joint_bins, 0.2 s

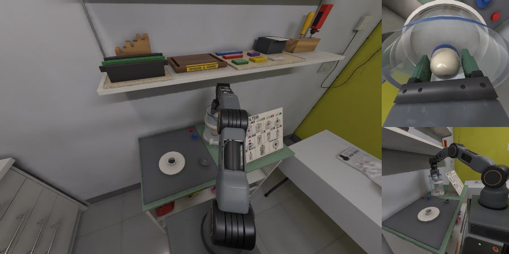R joints 26 51 52 0 77 -165, 603 -262 218, 1 0 -100, 65 76 0, 64. Torso joints 511. Base. Camera 18 139 744, 69 -25 -68, -33 -94 0

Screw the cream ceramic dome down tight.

128 128 128 128 128 128 121 128 128 128 128
